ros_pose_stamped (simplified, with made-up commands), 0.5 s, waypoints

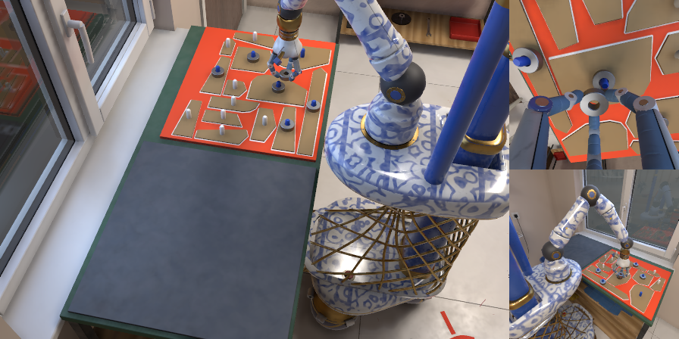R 389 -259 78, -1 1 -100, 75 -66 -1, 37, tips 0 -26 146, 23 13 146, -23 14 146. Base. Camera 233 1060 1233, 12 -61 -78, -98 -20 0
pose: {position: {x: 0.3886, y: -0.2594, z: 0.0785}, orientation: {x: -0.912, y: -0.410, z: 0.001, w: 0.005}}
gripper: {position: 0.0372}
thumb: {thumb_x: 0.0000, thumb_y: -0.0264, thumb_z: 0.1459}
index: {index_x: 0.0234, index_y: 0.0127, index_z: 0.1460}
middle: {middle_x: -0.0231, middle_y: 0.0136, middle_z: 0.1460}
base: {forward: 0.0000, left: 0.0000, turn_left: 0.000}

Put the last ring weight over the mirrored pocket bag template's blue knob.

pose: {position: {x: 0.3596, y: -0.3972, z: 0.0779}, orientation: {x: -0.920, y: -0.392, z: 0.000, w: 0.003}}
gripper: {position: 0.0224}
thumb: {thumb_x: 0.0000, thumb_y: -0.0121, thumb_z: 0.1405}
index: {index_x: 0.0024, index_y: 0.0037, index_z: 0.1370}
middle: {middle_x: -0.0051, middle_y: 0.0016, middle_z: 0.1370}
